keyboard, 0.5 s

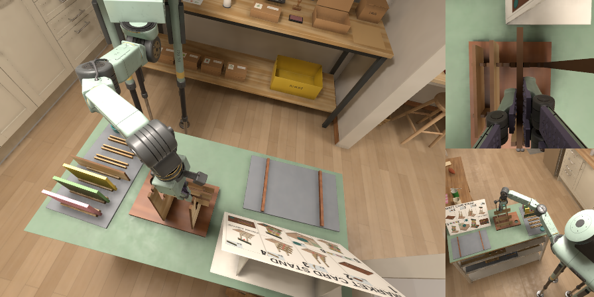R -45 580 194, 20 98 -5, -25 0 -97, 5. Base. Camera 762, 9 85 51, 99 -10 0

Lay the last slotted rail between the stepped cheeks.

> f19 x5
